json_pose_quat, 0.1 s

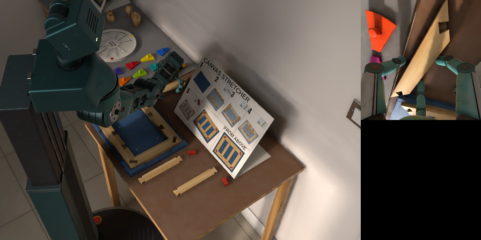R 299 537 16, 0 0 -100, 38 -93 0, 74, tips 0 -45 153, 39 23 152, -39 23 153. Base. Camera 244 -859 1457, 5 64 -76, 100 -8 0
{"arm": {"position": [0.299, 0.537, 0.016], "rotation": [0.002, -0.982, -0.191, -0.001], "gripper": 0.074, "thumb": [0.000, -0.045, 0.153], "index": [0.039, 0.023, 0.152], "middle": [-0.039, 0.023, 0.153]}, "base": [0.000, 0.000, 0.000]}

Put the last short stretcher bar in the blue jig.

{"arm": {"position": [0.299, 0.536, 0.016], "gripper": 0.072, "thumb": [0.000, -0.043, 0.153], "index": [0.037, 0.021, 0.152], "middle": [-0.037, 0.021, 0.153]}}
